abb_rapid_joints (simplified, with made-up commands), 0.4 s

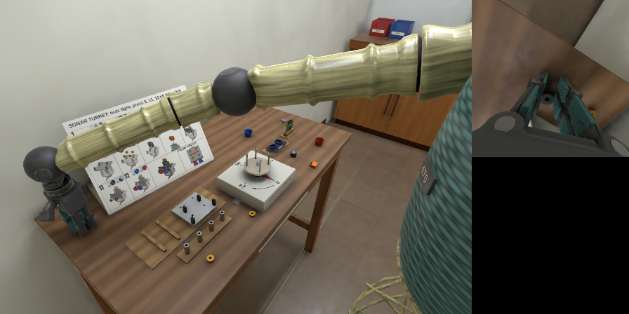R joints 74 5 86 45 80 77 -45, 941 37 20, 0 -5 -100, 100 -6 0, 23. Torso joints 840. Base. Camera 334 357 648, 30 -75 -59, -93 -37 0
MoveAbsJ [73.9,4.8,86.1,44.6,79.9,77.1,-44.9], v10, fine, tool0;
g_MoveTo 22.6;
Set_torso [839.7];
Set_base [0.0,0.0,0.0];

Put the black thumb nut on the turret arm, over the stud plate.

MoveAbsJ [73.8,4.5,86.0,44.6,79.9,77.0,-44.6], v20, fine, tool0;
g_MoveTo 0.0;
